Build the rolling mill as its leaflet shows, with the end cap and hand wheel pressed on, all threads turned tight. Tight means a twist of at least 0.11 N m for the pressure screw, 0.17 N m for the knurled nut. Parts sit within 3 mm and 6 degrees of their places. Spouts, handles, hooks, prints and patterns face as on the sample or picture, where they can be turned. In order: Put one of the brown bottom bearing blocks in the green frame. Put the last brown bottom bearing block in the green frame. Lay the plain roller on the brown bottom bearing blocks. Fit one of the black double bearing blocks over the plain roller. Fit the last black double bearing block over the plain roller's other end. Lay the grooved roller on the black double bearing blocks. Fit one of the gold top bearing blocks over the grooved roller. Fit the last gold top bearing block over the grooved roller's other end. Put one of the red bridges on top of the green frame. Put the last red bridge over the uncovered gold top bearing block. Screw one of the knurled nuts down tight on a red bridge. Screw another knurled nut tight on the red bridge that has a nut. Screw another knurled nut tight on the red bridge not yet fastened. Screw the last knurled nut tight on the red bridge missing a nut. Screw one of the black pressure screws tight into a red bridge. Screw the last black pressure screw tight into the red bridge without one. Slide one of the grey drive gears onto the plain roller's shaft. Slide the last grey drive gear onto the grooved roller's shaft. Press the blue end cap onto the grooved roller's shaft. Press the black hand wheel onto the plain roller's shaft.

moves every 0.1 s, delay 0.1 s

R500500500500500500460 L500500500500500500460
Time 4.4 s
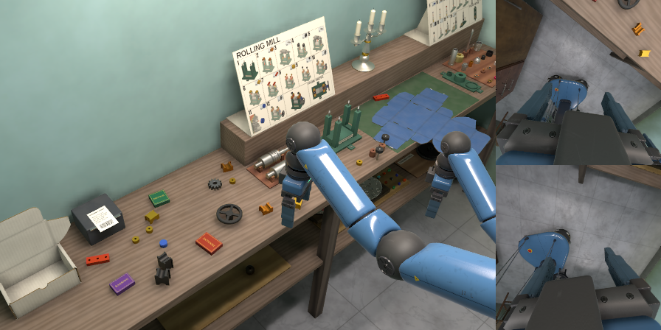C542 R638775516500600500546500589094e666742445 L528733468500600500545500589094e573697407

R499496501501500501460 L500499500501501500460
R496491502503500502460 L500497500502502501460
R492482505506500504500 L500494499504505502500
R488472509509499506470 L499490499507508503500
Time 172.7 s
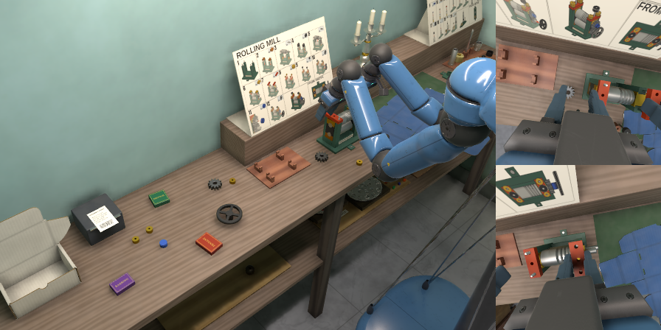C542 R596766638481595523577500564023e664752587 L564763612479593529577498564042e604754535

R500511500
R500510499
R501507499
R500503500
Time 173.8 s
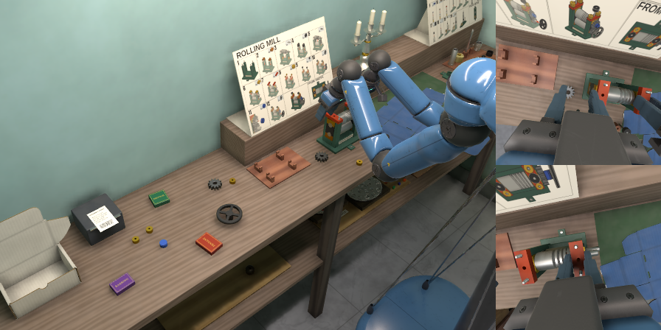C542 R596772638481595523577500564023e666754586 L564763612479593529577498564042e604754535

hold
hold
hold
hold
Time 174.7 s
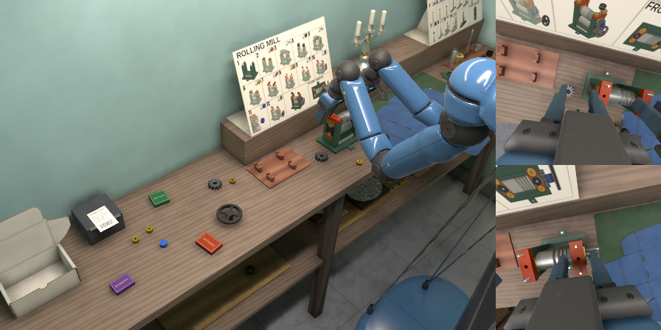C542 R596770638480595523576500565042e666754586 L564765611480594527574496567042e604754535

R530485501506492503500 L494519489498485493500
R541490502508489502500 L494519488498484492500
R548496503509488501500 L494519488497483492500
R550503503509488499500 L494520488496483493500
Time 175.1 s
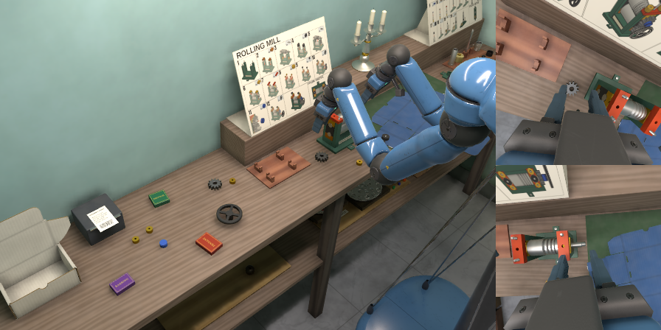C542 R609763639473592529568497573042e674759584 L560773606485597520556491582042e602755533

R549509502507488496500 L493520489496483494500
R546517501503488493500 L493519489497483494500
R541526501500488490500 L492519488497483494500
R536530500498488489500 L492519488496484494500
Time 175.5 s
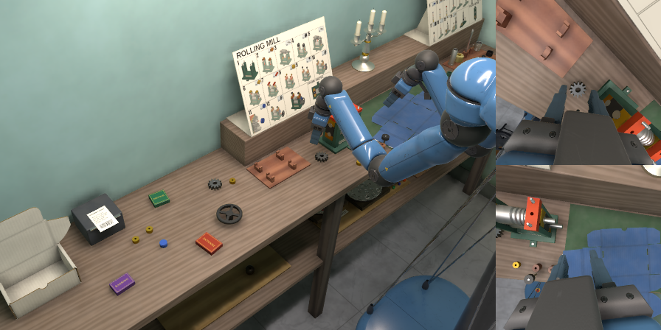C542 R630767640472590533553486584042e690765577 L558782601491599512531492595042e600755531

R531530499497490490500 L494517490496486495500
R525525499497492492500 L495512492497489497500
R517517500498495495500 L497508495498492498500
R509509500499497498500 L499504497499496499500
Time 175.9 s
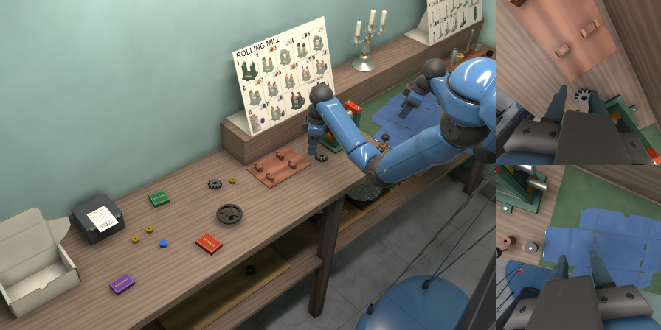C542 R644780639480595525536483592042e697767572 L555789597497600505510495599042e598755530

hold
L500500499
L500500500500500500500
hold
B500502500
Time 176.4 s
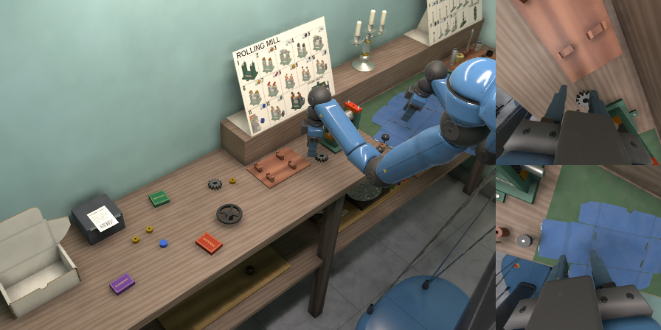C542 R647782639481595524534483593042e699768571 L554791596498600504506496600042e598755530

B501506500
B502512500
B502519500
B502525500
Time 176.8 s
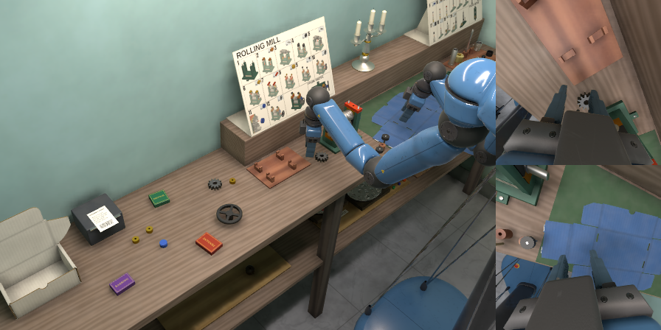C542 R644782638481595524534484593042e696768569 L552790594497600504506496600042e596755529

B503531500
B505536500
B505541500
B505546500
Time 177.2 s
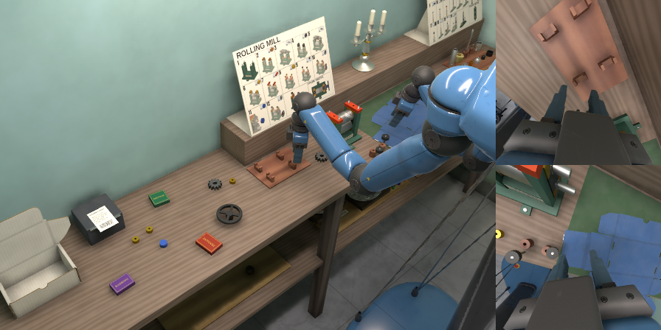C542 R631782629481595524534483593042e685768562 L539791586498600504506496600042e585755521

B506550500
B507554500
B507558500
B507561500
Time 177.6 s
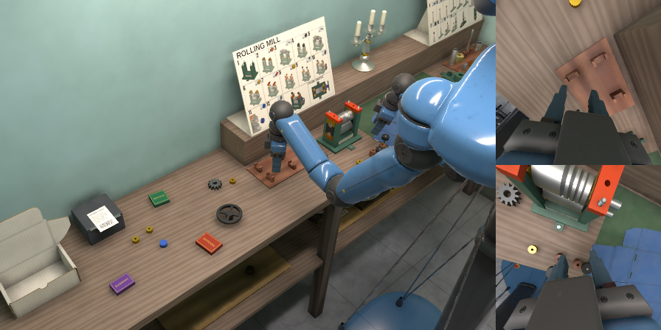C542 R612782617481595524534483593042e666768550 L520791573498600504506496600042e566755509

B507564500
B507566500
B508567500
B508568500
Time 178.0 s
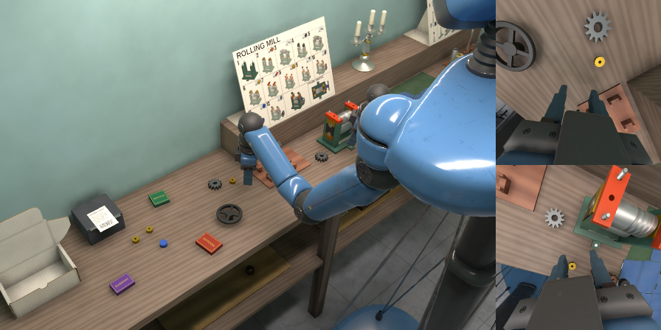C542 R587782601481595524534483593042e643768534 L495791557498600504506496600042e542755493

B508569500
B508569500
B508568500
B507566500
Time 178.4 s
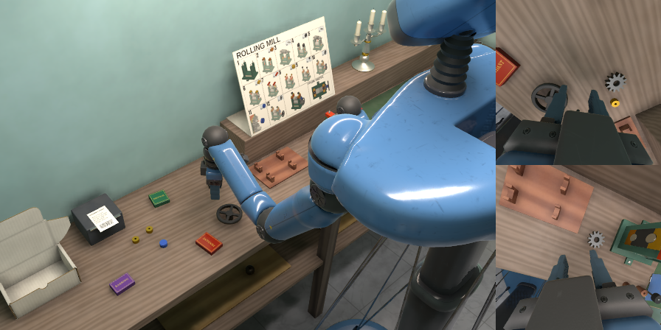C542 R561782584481595524534483593042e617768517 L469791540498600504506496600042e516755476

B507564500
B507562500
B507559500
B507556500
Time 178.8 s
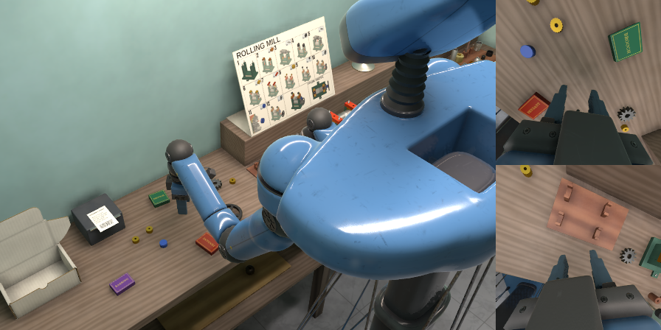C542 R537782568481595524534483593042e592768501 L445791524498600504506496600042e492755460

B506552500
B505547500
B505542500
B505537500
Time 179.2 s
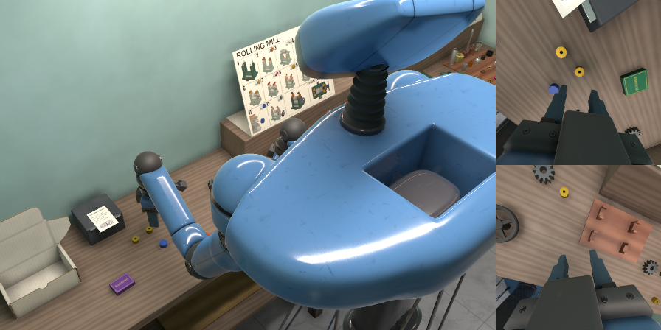C542 R518782555482595524534483593042e572768488 L426791512498600504506496600042e472755447

B504532499
B503526500
B502520500
B501514500
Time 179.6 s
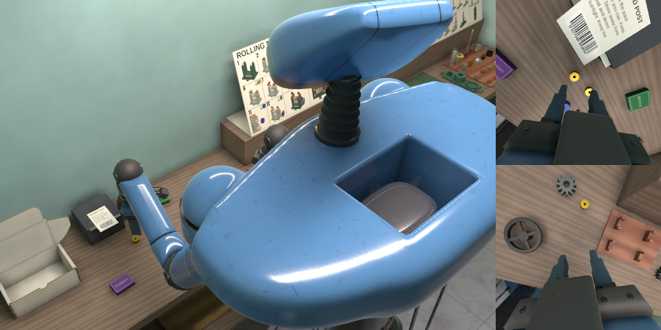C542 R507782548482595524534483593042e560768480 L414791505498600504506496600042e460755439

B501508500
hold
hold
L501502501499500500500
